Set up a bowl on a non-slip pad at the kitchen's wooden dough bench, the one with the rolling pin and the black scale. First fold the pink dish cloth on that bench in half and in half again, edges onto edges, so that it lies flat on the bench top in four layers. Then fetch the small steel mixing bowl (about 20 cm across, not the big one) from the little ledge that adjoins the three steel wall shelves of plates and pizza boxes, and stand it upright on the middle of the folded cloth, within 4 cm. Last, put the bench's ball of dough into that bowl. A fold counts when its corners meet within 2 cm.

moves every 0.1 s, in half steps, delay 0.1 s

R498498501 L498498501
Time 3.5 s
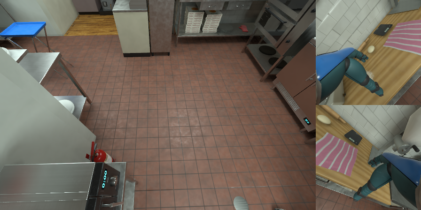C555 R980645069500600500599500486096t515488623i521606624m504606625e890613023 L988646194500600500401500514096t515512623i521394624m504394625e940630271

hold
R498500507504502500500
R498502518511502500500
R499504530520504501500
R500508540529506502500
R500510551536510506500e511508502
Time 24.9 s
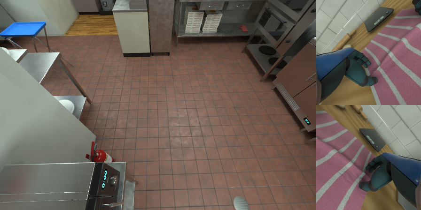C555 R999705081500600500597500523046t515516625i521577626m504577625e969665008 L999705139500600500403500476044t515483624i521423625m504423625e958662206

R493504498t500502499i500497499m500499500 L494504500t501486497i500509498m500504499
R492504496t501508498i500493498m500499499 L491504499t502481495i499512497m500506498
R490504497t502514496i499489497m500496499 L491502499
R490502497t502520495i499485497m500492498 L490500497t501489498e501494502
R490502497t501515496m500494499 L491500499t500495499i500505499m500504500
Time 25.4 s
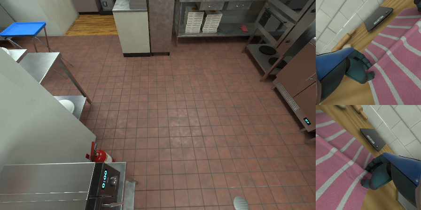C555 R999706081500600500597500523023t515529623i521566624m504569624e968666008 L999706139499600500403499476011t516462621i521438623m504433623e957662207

R490500497m500497500 L491498499t500496499i500504499m500504500
R491498499t500503500i500497500m500498500 L491500499i500504499
R491498499t500501501i500498500 L491498499t500497500i500503500m500503500
Rt500498502i500499501m500499501 L493498498t500500501i500501501m500501501
Rt499497502i500500501 Lt499503502i500500501m500500501
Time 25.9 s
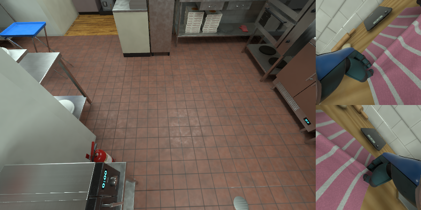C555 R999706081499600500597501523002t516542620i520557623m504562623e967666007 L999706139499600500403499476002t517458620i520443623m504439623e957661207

Rt499495502i500501501 Lt499504502m500500501
R497500499 Lt499505502i500499501
Rt500496501 Lt499504502i500498501m500500501
Rt500497501i501502501m500500501 Lt500504501
Rt500497501 Lt500503501
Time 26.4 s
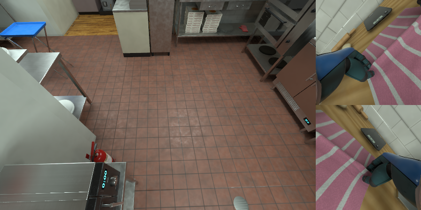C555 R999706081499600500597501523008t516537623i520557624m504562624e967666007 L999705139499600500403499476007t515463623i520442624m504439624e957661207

Rt500497501i501502501
Lt500502501
Li501498501
R497502499t500502500i500499500m500499500 Lt500498499i500501500m500501500
R495502498t501509497i499495498m500497499 L497502499t501492497i500505498m500503499
Rt501515495i499491497m500495498 L495502498t501485495i500510497m500505499
R493502498t501514495i499491497m500495498 L493502498
L493500498m500503499
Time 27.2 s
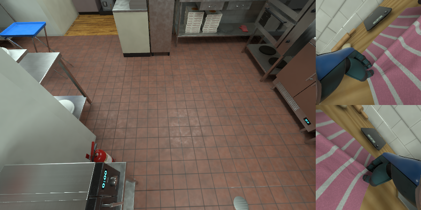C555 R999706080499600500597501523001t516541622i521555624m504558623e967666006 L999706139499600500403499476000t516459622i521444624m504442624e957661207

Lt501490496i499508497m500503499
Rt502510496i500492497m500498500 Lt501489496
hold
Ri500491497m500498500 Li499509497m500503499
Rt501511496
Rm500498499
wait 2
R498500501m500498500 L498500501
R498498501 L498498501
R498494501i499490497 L498494501
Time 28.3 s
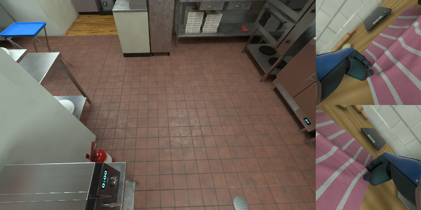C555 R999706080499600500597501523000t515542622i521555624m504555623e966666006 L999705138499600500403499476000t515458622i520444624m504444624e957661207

R498488501t502511496i499490496m500498499 L500488500
R498476501 L500476500t501488495
R498464501t502512496i499490496m500497499 L498466501
R498454501 L498454501
R498450501 L498450501
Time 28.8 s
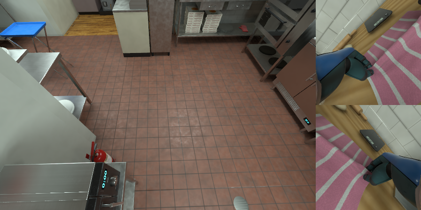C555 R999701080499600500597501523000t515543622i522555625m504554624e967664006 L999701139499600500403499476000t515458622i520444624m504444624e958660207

R498462501t502512495 L498462501
Ri499489496 L498482501
Li500510496
Lm501503499
Rm500497499
Ri498489495
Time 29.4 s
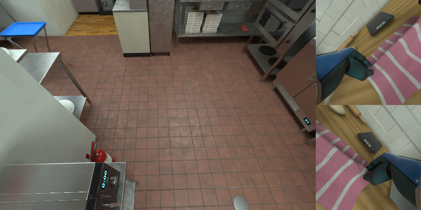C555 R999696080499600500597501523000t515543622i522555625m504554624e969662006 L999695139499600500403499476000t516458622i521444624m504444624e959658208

Lm500503499
R497484499 L497484499
R497460499 L498460501
R498432501 L498432501
R498412501 L498412501e522456500
R487406499501502502500 L489408500501502502500
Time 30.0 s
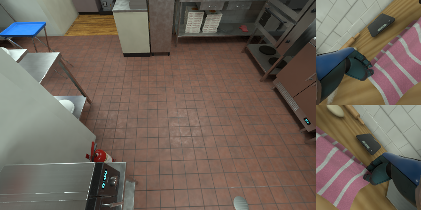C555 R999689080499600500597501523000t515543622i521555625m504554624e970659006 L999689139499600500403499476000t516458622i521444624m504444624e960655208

R467414497500504504500 L478414500500506504500
R443436496499510509500e508468493 L466436500499510509500
R421462494499514513500 L460462500499516513500
R407482492497518516500 L454480502497518516500
R403494492496518517500e496498491 L453490501497518516500e487490518
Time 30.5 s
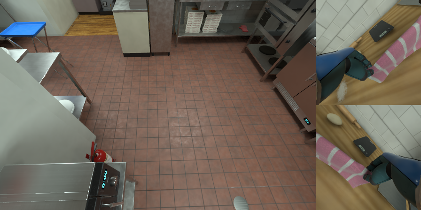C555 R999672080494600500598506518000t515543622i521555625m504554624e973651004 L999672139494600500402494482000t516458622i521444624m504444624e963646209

R414496492497516514500e497482486 L458494501497516514500e488480519
R430496494498514511500e500468483 L464496501498514511500e490476519
R451496495499510509500e501470487 L475496501499508509500e492480514
R473496497e500486496 L485496499500504504500
R491498499e501496502 L496498500
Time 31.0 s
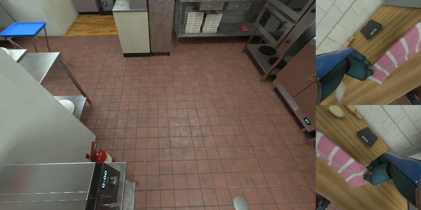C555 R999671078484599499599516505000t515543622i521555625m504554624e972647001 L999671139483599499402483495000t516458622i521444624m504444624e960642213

Re501500504
hold
hold
hold
hold
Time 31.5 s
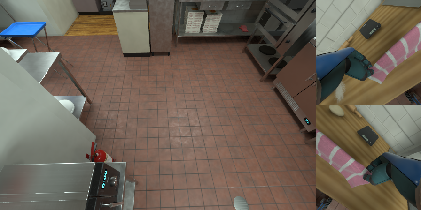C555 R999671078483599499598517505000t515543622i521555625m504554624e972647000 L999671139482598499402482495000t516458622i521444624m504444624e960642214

hold
hold
hold
hold
hold
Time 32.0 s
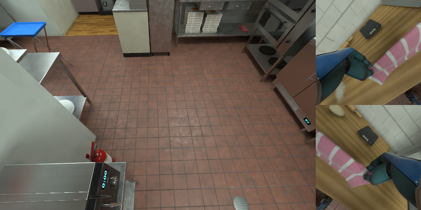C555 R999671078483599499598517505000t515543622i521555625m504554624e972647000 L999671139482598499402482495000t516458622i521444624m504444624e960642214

hold
R513524500 L513524500
R530550501 L530550501
R552562502500500504500 L552560502501500504500
R570548504498500507500 L570548504500500506500
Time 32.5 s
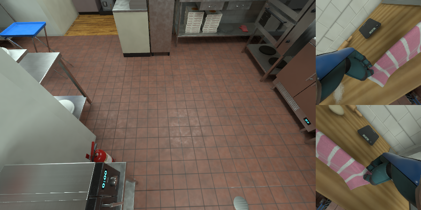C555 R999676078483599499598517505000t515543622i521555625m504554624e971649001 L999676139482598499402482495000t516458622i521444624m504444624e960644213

R582532503500500511500 L583532505499500509500
R589520503500500511500 L588520506498500511500
R587520504500500513500 L587518504498500511500
R585528504500500511500 L582528503500500511500
R578542503500500511500 L578542503500500511500
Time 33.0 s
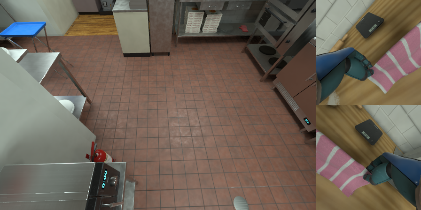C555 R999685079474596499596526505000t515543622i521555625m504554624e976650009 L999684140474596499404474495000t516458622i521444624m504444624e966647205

R572552503499500509500 L572552505499500509500
R565558503499500509500 L568558504499500509500
R562556505501500508500 L562558505501500508500
R553548504500500506500 L552548502500500506500
R540538500500500504500 L539536502500500504500
